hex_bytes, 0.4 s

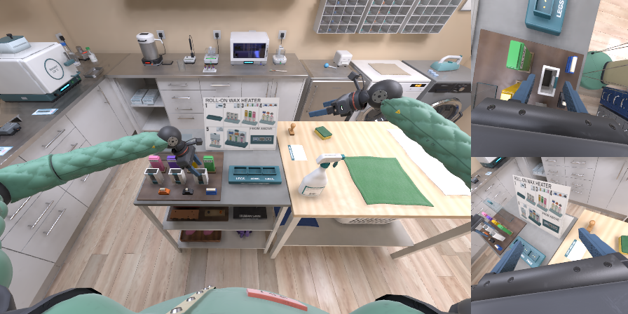R 346 411 635, -58 60 55, 72 6 69, 110. L -176 652 516, 37 93 0, -1 0 -100, 56. Base. Camera 1673, 0 74 67, 100 0 0

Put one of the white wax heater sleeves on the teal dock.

8008008008008008000007F27FE85E8008008007DD800800800
